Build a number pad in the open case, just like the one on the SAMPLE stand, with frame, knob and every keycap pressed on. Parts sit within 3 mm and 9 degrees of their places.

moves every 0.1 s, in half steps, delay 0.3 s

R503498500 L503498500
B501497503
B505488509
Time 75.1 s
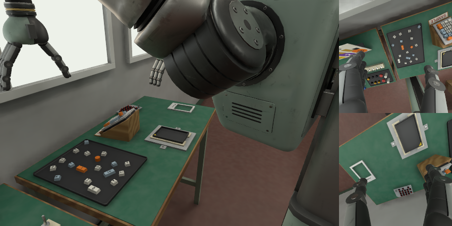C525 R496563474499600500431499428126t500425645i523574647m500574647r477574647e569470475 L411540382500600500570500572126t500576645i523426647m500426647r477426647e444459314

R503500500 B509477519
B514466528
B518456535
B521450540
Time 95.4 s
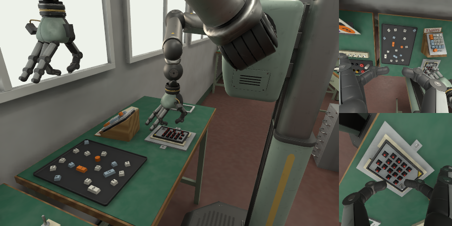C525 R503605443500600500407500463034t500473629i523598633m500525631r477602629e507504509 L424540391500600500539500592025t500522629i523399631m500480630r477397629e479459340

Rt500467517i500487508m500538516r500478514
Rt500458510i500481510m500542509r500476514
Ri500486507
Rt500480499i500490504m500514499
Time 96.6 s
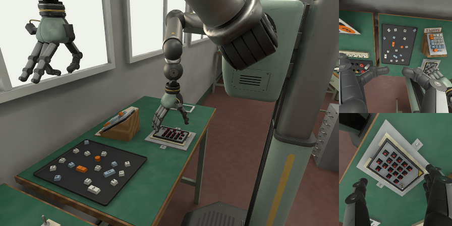C525 R503605445500600500408500461126t500427645i523572647m500571647r477572647e508503511 L424540391500600500539500592025t500522629i523399631m500480630r477397629e479459340

R526494621498468501500t500497500i500498500m500499500r500498500e589480604
R525496619500468500500t500501499i500496500m500496500r500498499
R525496619500468500500t500501498i500497499m500497499r500498499
R523496620500466500500t500503499i500501499m500501499r500501499
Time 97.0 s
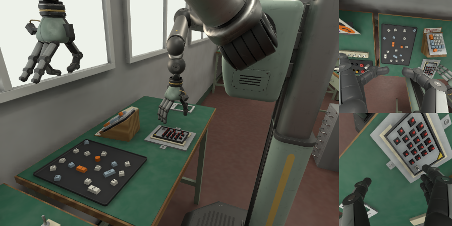C525 R507604467499600500418499443113t500435646i523566647m500565647r477566648e520500531 L424540391500600500539500592025t500522629i523399631m500480630r477397629e479459340

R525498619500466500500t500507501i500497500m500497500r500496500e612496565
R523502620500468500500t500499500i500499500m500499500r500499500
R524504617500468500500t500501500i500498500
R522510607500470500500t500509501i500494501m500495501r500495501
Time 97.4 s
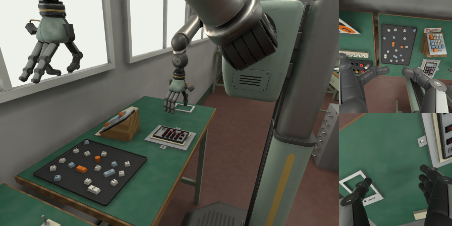C525 R512603493499600499434498425107t500436645i523561647m500561647r477562647e544499552 L424540391500600500539500592025t500522629i523399631m500480630r477397629e479459340

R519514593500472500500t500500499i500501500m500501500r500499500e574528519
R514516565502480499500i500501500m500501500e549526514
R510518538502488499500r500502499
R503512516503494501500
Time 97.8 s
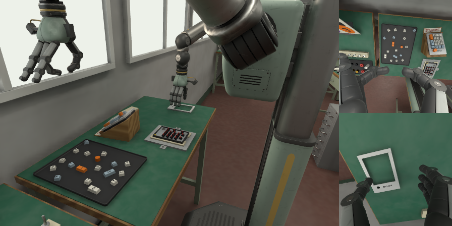C525 R516604519499600498453497412102t500439646i523559647m500559647r477560647e568500562 L425540392500600500539500592025t500522629i523399631m500480630r477397629e479459340

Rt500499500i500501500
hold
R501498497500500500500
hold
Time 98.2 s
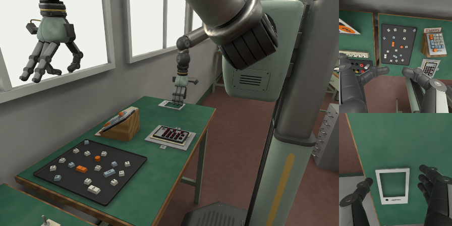C525 R518608529499600498463498407104t500438645i523560647m500560647r477560647e576504564 L424540392500600500539500592025t500522629i523399631m500480630r477397629e479459340

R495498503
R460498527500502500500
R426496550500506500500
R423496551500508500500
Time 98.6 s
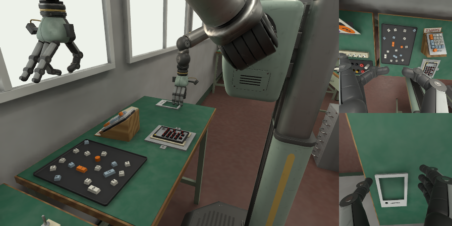C525 R518608529499600498463498407104t500438645i523560647m500560647r477560646e576504564 L425540392500600500539500592025t500522629i523399631m500480630r477397629e479459340

R437498540e454490489
R466498521
R490496507
hold
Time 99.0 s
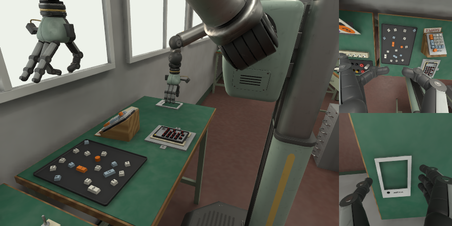C525 R506608537499600498460498408104t500438645i523560647m500560647r477560646e568504562 L424540392500600500539500592025t500522629i523399631m500480630r477397629e479459340

hold
hold
hold
hold
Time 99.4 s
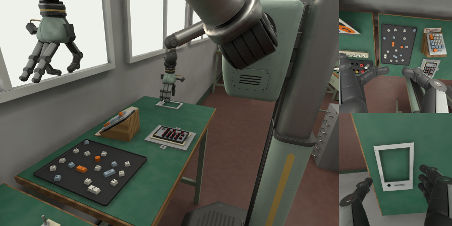C525 R501608540499600498460498409104t500438645i523560647m500560647r477560646e565503561 L425540391500600500539500592025t500522629i523399631m500480630r477397629e479459340

R501500497
hold
R501498497
hold
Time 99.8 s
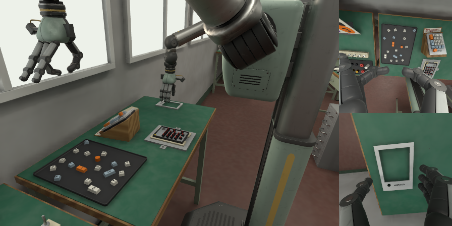C525 R501608540499600498460498409104t500438645i523560647m500560647r477560646e565503561 L424540392500600500539500592025t500522629i523399631m500480630r477397629e479459340

hold
R495518503
R491538504500498500500
R495542504
R498534501
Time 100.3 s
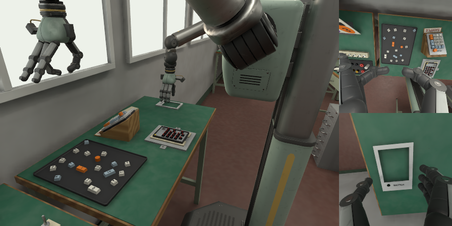C525 R501608540499600498460498409104t500438645i523560647m500560647r477560646e564503561 L424540392500600500539500592025t500522629i523399631m500480630r477397629e479459340

R502524499
R502516499
R502508499
hold
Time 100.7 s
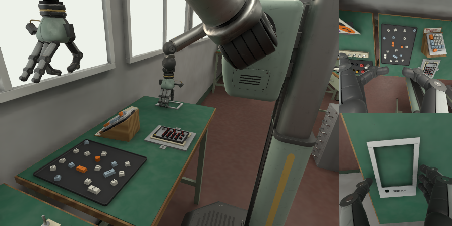C525 R499617540499600498460498408104t500438645i523560647m500560647r477560646e561507560 L424540392500600500539500592025t500522629i523399631m500480630r477397629e479459340

Rt500505500i500497500m500498500r500496500
Rt500507500i500496500m500496500r500494500
R503504501i500495500
Ri500495500m500495500r500494501
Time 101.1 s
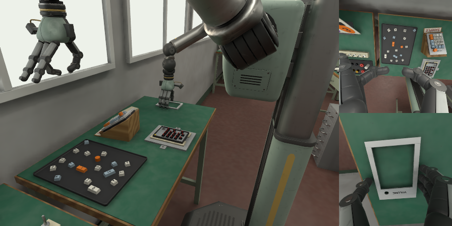C525 R499618540499600499460498408105t500437645i523560647m500560647r477560646e560508560 L425540391500600500539500592025t500522629i523399631m500480630r477397629e479459340

Ri500495500m500495500r500494500
Ri500495500m500495500r500494500
Rt500505501i500495500m500495500
Rt500501501i500494500m500494500r500499500
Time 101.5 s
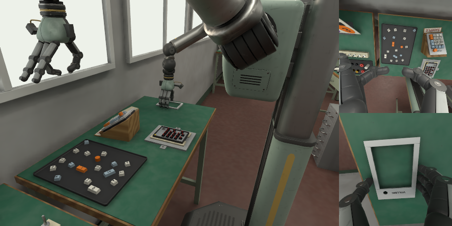C525 R499618540499600499460498408100t500439644i523556646m500557646r477556646e560508560 L425540391500600500539500592025t500522629i523399631m500480630r477397629e479459340

Ri500499501
Rm500494501r500500501
Rt500506501i500498501m500498501r500497501
R504504500500500500500t500510501i500496500m500498500r500495500
Rm500498500r500495500
Rm500497500
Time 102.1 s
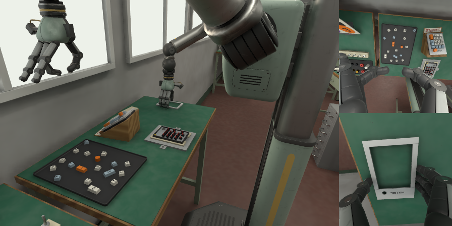C525 R499618540499600498460498408096t500438644i523553647m500552646r477553646e560508560 L424540391500600500539500592025t500522629i523399631m500480630r477397629e479459340

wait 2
R504502500
R504498500
R503494501
R502490499
R502480490
R503472479
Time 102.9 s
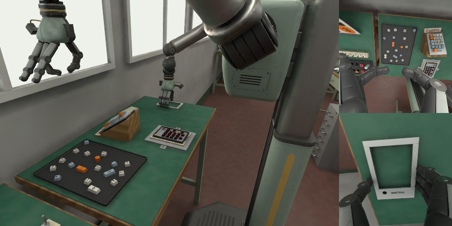C525 R499618540499600498460498408095t500440644i523553646m500553646r477552646e561508560 L424540391500600500539500592025t500522629i523399631m500480630r477397629e479459340

R501466453
R501464426e475480490
R501464402e461482484
R504470389e449486478
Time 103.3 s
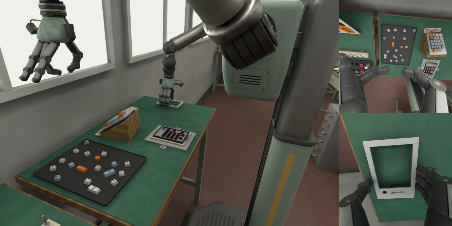C525 R499614538499600498460498408095t500440644i523553646m500553646r477552646e561506560 L424540392500600500539500592025t500522629i523399631m500480630r477397629e479459340

R503476383e437488471
R501480384e429490464
R503482383e426494458
R504484385e425498452
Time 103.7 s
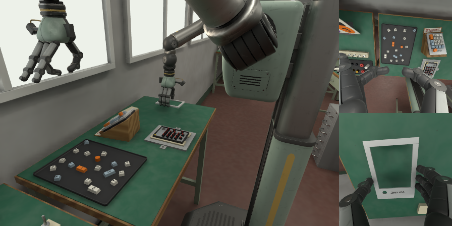C525 R499607519499600499460498408095t500440644i523553646m500553646r477552646e554503558 L424540391500600500539500592025t500522629i523399631m500480630r477397629e480459340

R504488385e420500441
R503490383e418500433
R503492383500498500500e419502426
R502496386e424506422
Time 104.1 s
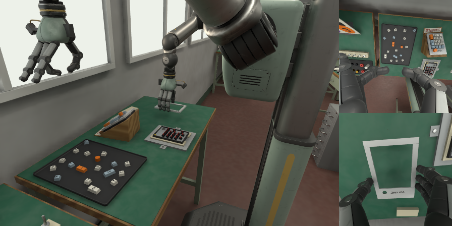C525 R500604497499600499460498408095t500440644i523553646m500553646r477552646e539501549 L424540391500600500539500592025t500522629i523399631m500480630r477397629e479459340

R502498386e429508414
R502502386498500501500e435512409
R503508403e450516420
R502510423e464516435
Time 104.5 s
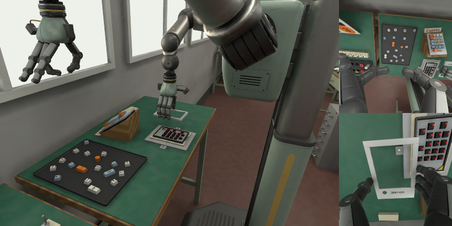C525 R500602468500600499461499408095t500440644i523553646m500553646r477552646e521501532 L424540391500600500539500592025t500522629i523399631m500480630r477397629e479459340

R503514452e477514453
R504514476e489514477
R502510490
hold
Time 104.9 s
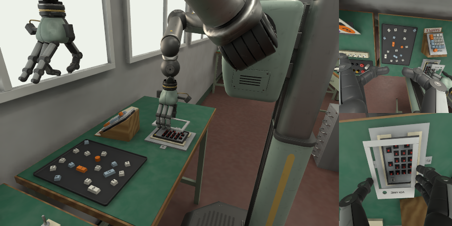C525 R500604446500600499461498408095t500440644i523553646m500553646r477552646e509504514 L424540391500600500539500592025t500522629i523399631m500480630r477397629e479459340

hold
hold
hold
hold
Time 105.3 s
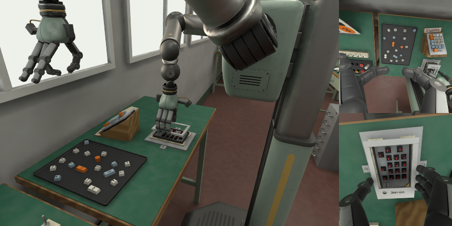C525 R500606443499600498461498408095t500440644i523553646m500553646r477552646e508506510 L424540391500600500539500592025t500522629i523399631m500480630r477397629e479459340

R504498505
hold
hold
hold
R502510499505498496500
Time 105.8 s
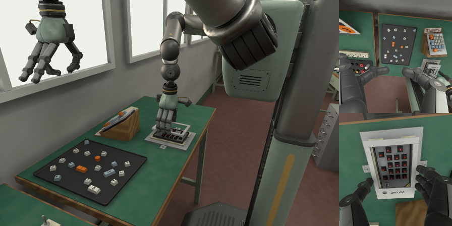C525 R500606443499600498461498408095t500440644i523553646m500553646r477552646e508505511 L424540391500600500539500592025t500522629i523399631m500480630r477397629e479459340

R500522500509498491500e487498469
R498524501507498492500e489492468
R498518501e494490478
R501512502
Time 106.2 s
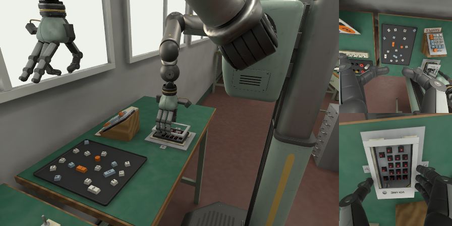C525 R500608443502600500462501408095t500440644i523553646m500553646r477552646e507506510 L424540391500600500539500592025t500522629i523399631m500480630r477397629e479459340

R503508501
R506506504
R508502503
R508504503499500503500
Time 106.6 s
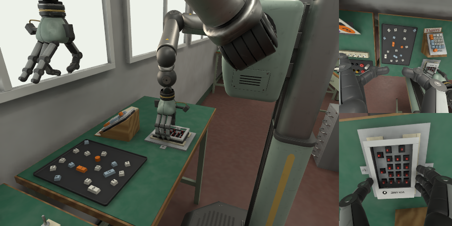C525 R500611443505600503462504407095t500440644i523553646m500553646r477552646e506504505 L424540391500600500539500592025t500522629i523399631m500480630r477397629e479459340

R505506502496500506500
R505506502496500506500
R504506503497500504500t500506501r500496501
R503506501499500503500t500502500i500499500m500499500r500499500
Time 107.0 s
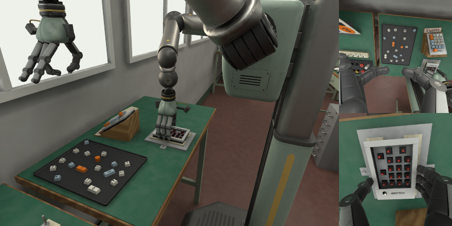C525 R500612443503600502462503407095t500440644i523553646m500553646r477553646e506505506 L424540391500600500539500592025t500522629i523399631m500480630r477397629e479459340

R503504501t500499500i500501500m500501500r500501500
hold
Rt500499500i500501500m500501500r500501500
Rt500499500i500501500m500501500r500501500
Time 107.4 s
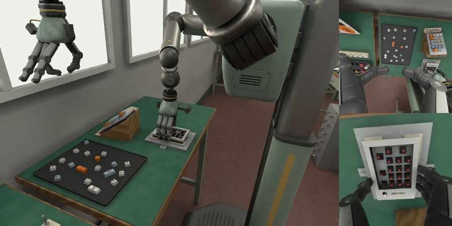C525 R500613443500600500462500407096t500440644i523554646m500553646r477553646e506506508 L424540391500600500539500592025t500522629i523399631m500480630r477397629e479459340

Rt500497500i500503500m500503500r500503500
Rt500495500i500507500m500507500r500508500
Rt500496500m500507500
Rt500499500
Ri500502500
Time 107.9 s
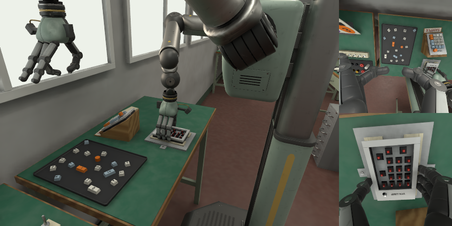C525 R500613443500600500462500407099t500438644i523555646m500555646r477555646e506506507 L424540391500600500539500592025t500522629i523399631m500480630r477397629e479459340

Rt500502500
Rt500501500
Rt500501500
Rt500500501
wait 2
R503496501t500502500i500499500m500499500r500499500
R503492501t500502500
hold
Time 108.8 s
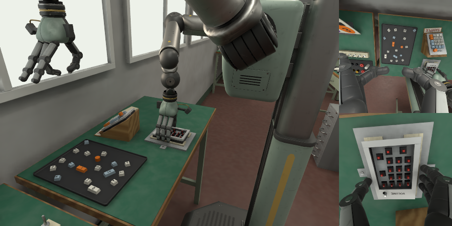C525 R500613443500600500462500407108t500436645i523562646m500562646r477562646e506506507 L424540391500600500539500592025t500522629i523399631m500480630r477397629e479459340

hold
hold
R505494506498502501500
R507490510496502502500
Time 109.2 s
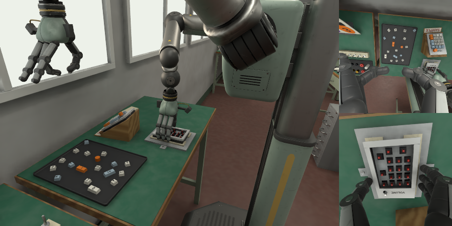C525 R500612443500600500462500407105t500438645i523561646m500561646r477561646e506506507 L424540391500600500539500592025t500522629i523399631m500480630r477397629e479459340

R506498508
R504508503
R503508501
hold
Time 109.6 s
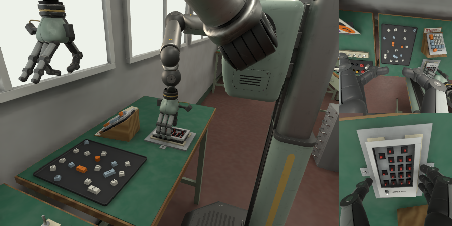C525 R501611444499600498462498408105t500438645i523561646m500561646r477561646e507505510 L424540391500600500539500592025t500522629i523399631m500480630r477397629e479459340

hold
Rt500501500i500497500m500497500r500497500
Rt500504500i500494500m500494500r500494500
Ri500494500m500494500r500494500
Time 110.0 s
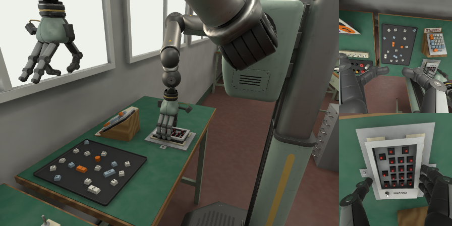C525 R501613445499600498462498408105t500438645i523561646m500561646r477561646e507506510 L424540391500600500539500592025t500522629i523399631m500480630r477397629e479459340

Rt500504500i500494500m500498500r500499500
Rt500503500i500498501r500500501
Rm500500501
Rt500503500
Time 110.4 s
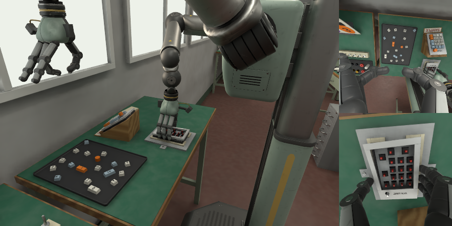C525 R501613444499600498462498408099t500440645i523557646m500558646r477558646e507506510 L424540391500600500539500592025t500522629i523399631m500480630r477397629e479459340

Rt500503500i500499500
Rt500502500i500499500
Ri500498500m500497500r500498500
Rt500504501i500496501m500496501r500496501
hold
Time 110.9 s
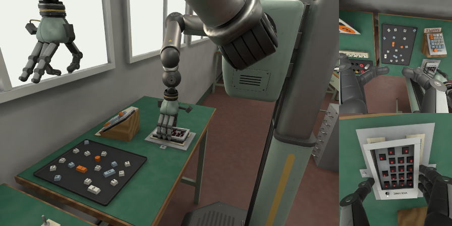C525 R501613445499600498462498408097t500443645i523557646m500558647r477559647e507506510 L424540391500600500539500592025t500522629i523399631m500480630r477397629e479459340

hold
R503498501m500497500r500497500
R503496501
R503494501t500505500
R503488501i500497500
R502472499
R500460496500502500500
R500472496
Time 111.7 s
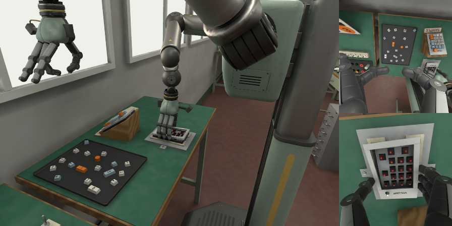C525 R501612444499600498462498408096t500444645i523556647m500557647r477558647e507506510 L424540391500600500539500592025t500522629i523399631m500480630r477397629e479459340

hold
R503498501
hold
R503500501502500499500
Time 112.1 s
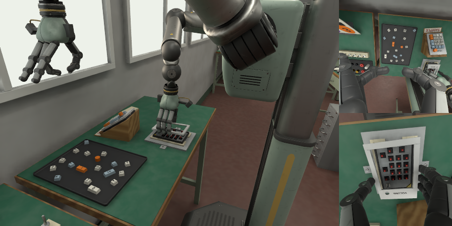C525 R501606444499600498461498408095t500444645i523556647m500557647r477558647e508502510 L424540391500600500539500592025t500522629i523399631m500480630r477397629e479459340

R502510499509504496500
R501520497516506492500
R501524497513504494500
R500520500505502497500
R501514502
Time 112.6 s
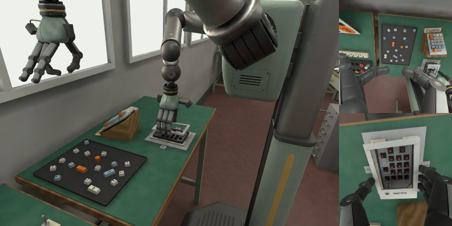C525 R501607444500600500460500408095t500444645i523556647m500557647r477558647e507502508 L424540391500600500539500592025t500522629i523399631m500480630r477397629e479459340

R503508501e498500492
R505504502
R508502503
R508504503497500504500
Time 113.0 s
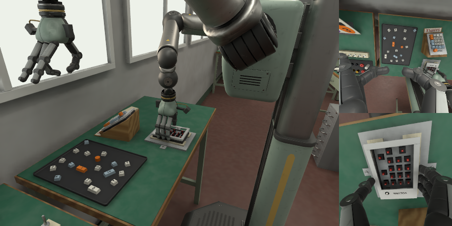C525 R501612443504600507458508410095t500444645i523556647m500557647r477558647e505505502 L424540391500600500539500592025t500522629i523399631m500480630r477397629e479459340

R505504502496500506500
R504506503496500506500
R504506503498500505500t500503500i500498500m500498500r500498500
R503504501499500503500t500501500i500499500m500499500r500499500
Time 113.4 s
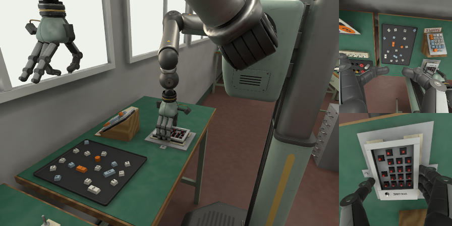C525 R501613443503600506458507410095t500444645i523556647m500557647r477558647e505505502 L424540391500600500539500592025t500522629i523399631m500480630r477397629e479459340

Rt500499500i500500501m500501500r500501500
Ri500501500
Rt500499500m500501500r500501500
Rt500499500i500502500m500502500r500502500
